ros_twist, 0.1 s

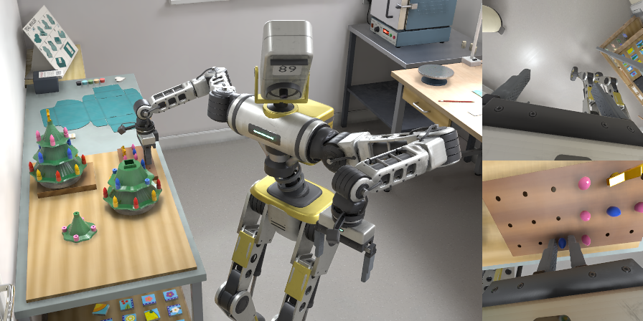R 87 -584 844, 0 0 -100, -45 -89 0, 21. L 359 435 1106, 0 0 -100, 0 -100 0, 110. Base. Camera 1221 917 1942, -64 -58 -51, -67 74 0

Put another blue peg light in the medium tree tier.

right_twist: {linear: {x: 0.000, y: 0.000, z: 0.000}, angular: {x: 0.00, y: 0.00, z: 0.00}}
right_gripper: {position: 0.021}
left_twist: {linear: {x: 0.000, y: 0.000, z: 0.000}, angular: {x: 0.00, y: 0.00, z: 0.00}}
left_gripper: {position: 0.110}
cmd_vel: {linear: {x: 0.000, y: 0.000}, angular: {z: 0.00}}
